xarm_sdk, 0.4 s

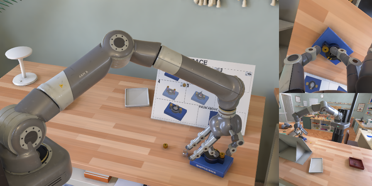R 655 -272 82, 0 0 -100, -75 66 0, 25, tips 0 -25 176, 30 122 159, 0 23 178, -30 121 160. Base. Camera -292 -787 1013, 60 59 -54, 69 -73 -3
arm.set_servo_cartesian([655.4, -271.8, 82.3, -179.9, 0.1, -131.5])
arm.set_gripper_position(141)
arm.move_thumb(0.0, -25.5, 175.8)
arm.move_index(30.3, 122.4, 159.1)
arm.move_middle(0.0, 23.1, 178.0)
arm.move_ring(-30.3, 121.3, 160.0)
base.move(0.0, 0.0, 0.0)

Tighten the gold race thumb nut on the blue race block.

arm.set_servo_cartesian([655.3, -271.0, 80.0, -180.4, 0.0, -82.9])
arm.set_gripper_position(140)
arm.move_thumb(0.0, -25.5, 175.7)
arm.move_index(30.3, 124.9, 156.7)
arm.move_middle(0.0, 22.6, 178.1)
arm.move_ring(-30.3, 124.0, 157.3)
base.move(0.0, -0.1, 0.0)
